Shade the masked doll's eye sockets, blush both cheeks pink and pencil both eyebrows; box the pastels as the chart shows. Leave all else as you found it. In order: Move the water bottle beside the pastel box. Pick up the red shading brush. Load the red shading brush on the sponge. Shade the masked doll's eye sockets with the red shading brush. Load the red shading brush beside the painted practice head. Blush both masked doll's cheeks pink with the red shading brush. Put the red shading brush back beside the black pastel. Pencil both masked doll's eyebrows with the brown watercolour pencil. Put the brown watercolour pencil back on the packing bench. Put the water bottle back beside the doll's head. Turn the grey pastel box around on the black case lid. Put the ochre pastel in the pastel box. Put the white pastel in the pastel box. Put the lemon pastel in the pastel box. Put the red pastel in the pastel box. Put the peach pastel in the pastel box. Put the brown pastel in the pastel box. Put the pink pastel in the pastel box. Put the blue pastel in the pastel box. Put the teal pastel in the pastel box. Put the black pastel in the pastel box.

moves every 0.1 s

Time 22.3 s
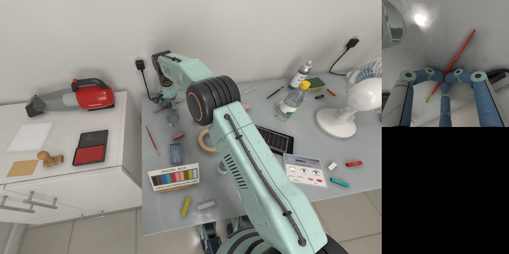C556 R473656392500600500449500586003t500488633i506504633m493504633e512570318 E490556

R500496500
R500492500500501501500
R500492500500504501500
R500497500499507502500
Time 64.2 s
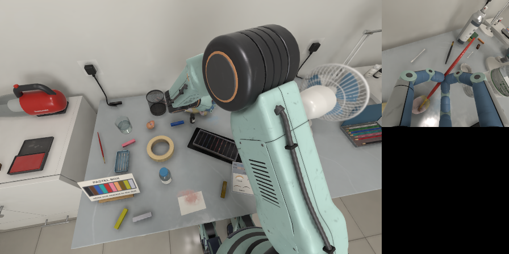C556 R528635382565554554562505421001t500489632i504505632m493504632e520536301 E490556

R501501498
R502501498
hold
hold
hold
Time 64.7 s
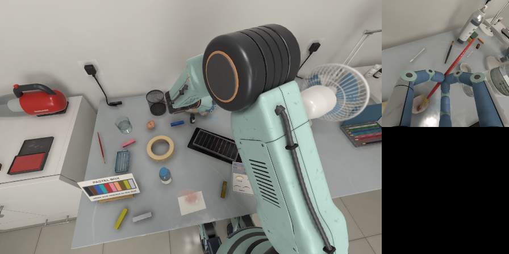C556 R528635381565554554562505421001t500489632i504505632m493504632e520536301 E490556

hold
R500498500
R500496502
R499495510
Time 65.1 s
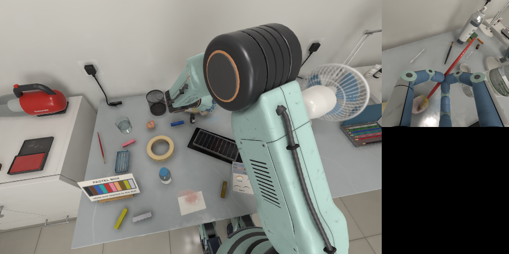C556 R528634382565554554562505421001t500489632i504505632m493504632e520535301 E490556

R498494520
R497495522
R497496519
R499497511
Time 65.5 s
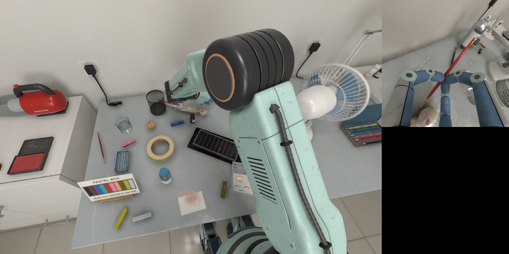C556 R527632390565554554561505421001t500489632i504505632m493504632e520538303 E490556

R500499504
hold
hold
hold
R501489500
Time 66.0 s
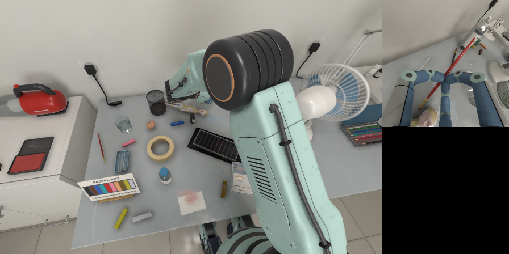C556 R528631391565554554562505421001t500489632i504505632m493504632e520538304 E490556

R505476501
R516466503499501499500
R527460505498502499500
R534457506498502498500
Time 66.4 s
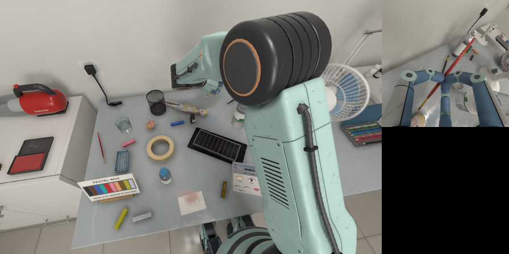C556 R536616392566554552560503420001t500489632i504505632m493504632e525531299 E490556

R539457506498503498500
R545464507498503497500
R550475509498503497500
R555486510498503496500
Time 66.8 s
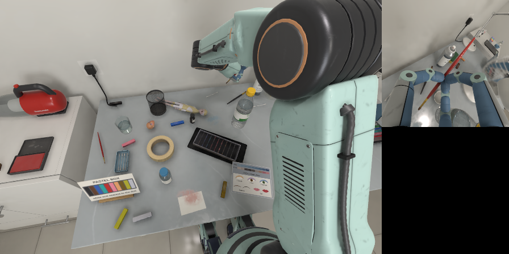C556 R553603395570553548558499418001t500489632i504505632m493504632e534525295 E490556

R558495510498504496500
R557500509497504497500
R559500510497503497500
R559500510497503497500
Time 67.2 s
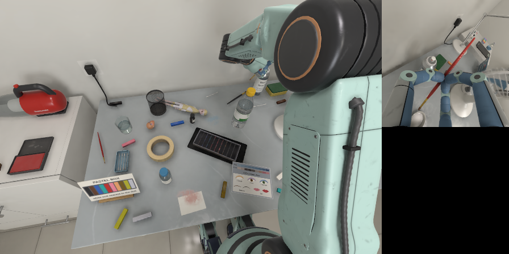C556 R582602399575551542553492415001t500489632i504505632m493504632e542526298 E490556

R558501509497503497500
R557502509498503496500
R557505510498504496500
R553517509498503497500
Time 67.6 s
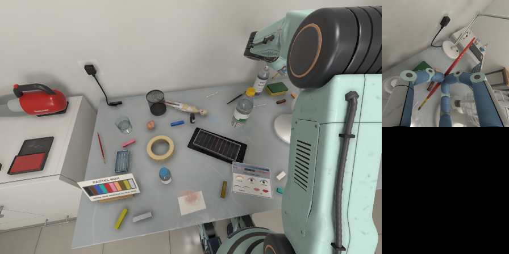C556 R607603403580549535547486413001t500489632i504505632m493504632e551531304 E490556

R547530508498502497500
R540541507498502497500
R533547506498502498500
R528547504
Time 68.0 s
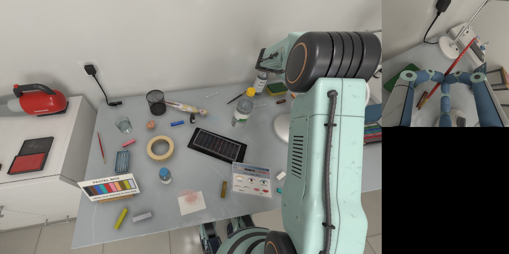C556 R624621406582548531544481412001t500489632i504505632m493504632e559543314 E490556

R525541504499501499500
R518530503
R512521502500501499500
R505510501
